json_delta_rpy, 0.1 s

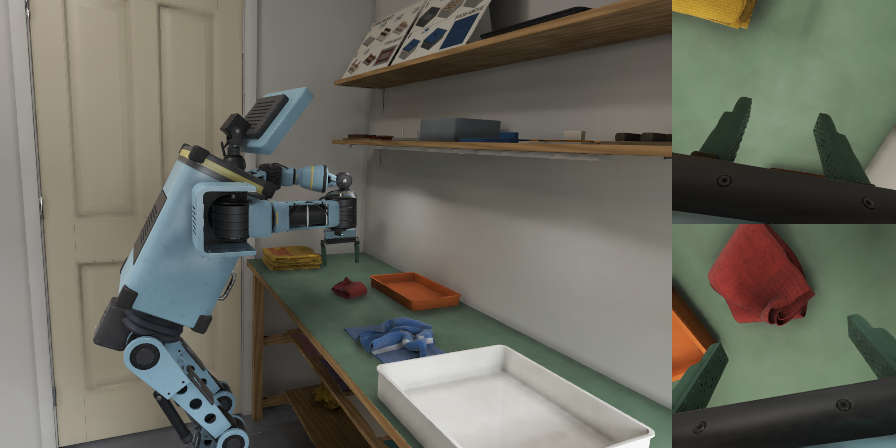R 524 102 916, 9 -1 -100, -97 22 -9, 110. L 644 373 983, 1 -2 -100, 100 1 1, 58. Base. Camera -155 -1409 1341, 39 90 -17, 92 -39 4

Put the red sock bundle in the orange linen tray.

{"right": {"position": {"x": 0.2, "y": 0.7, "z": 2.5}, "rotation": {"roll": -0.2, "pitch": 1.2, "yaw": 6.6}}}
